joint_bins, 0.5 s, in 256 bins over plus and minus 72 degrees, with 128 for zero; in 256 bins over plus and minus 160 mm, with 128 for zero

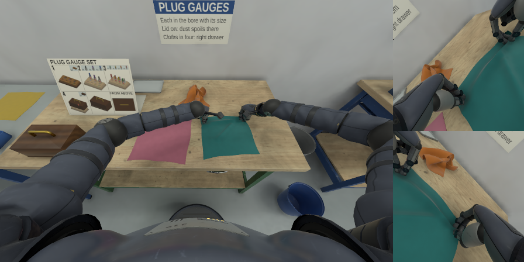R joints 76 52 -103 87 57 -33 38, 617 -269 916, 2 1 -100, 96 28 2, 0, tips 17 44 122, 24 57 125, 5 56 124, -10 43 56, -22 42 51. L joints 63 12 -84 78 32 -61 60, 607 -42 916, 3 -1 -100, -96 27 -3, 0, tips 16 -44 126, 25 -51 126, 7 -50 126, -10 -40 66, -21 -39 60. Torso joints 792. Base. Head 0 54. Camera 122 0 1494, 58 0 -81, 0 -100 0

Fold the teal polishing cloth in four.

128 128 128 128 128 128 128 0 128 128 128 128 127 128 128 127 128 128 128 128 128 128 128 128 128 128 128 128 128 128 0 131 108 117 125 138 124 127 138 123 128 128 123 129 127 125 128 128 128 128 128 128
